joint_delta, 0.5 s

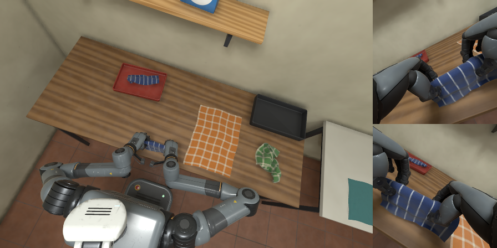R joints 54 66 -94 144 1 -71 110, 414 -42 108, 13 21 -97, 99 8 15, 16, tips 17 25 124, 24 56 124, 6 59 125, -13 41 60. L joints 5 46 -54 144 -10 -81 78, 405 73 112, 15 -21 -97, -99 -8 -14, 11, tips 17 -31 123, 25 -59 124, 6 -59 124, -13 -41 61. Torso joints 705. Base. Camera 201 -104 1146, 35 0 -94, 30 -95 11

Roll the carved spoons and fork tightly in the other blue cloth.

R521490536475511491497485t500506499i500498499m500496498r500500501 L542499542475533529471498t500498500i500500500m500499500r500500500 B500500500
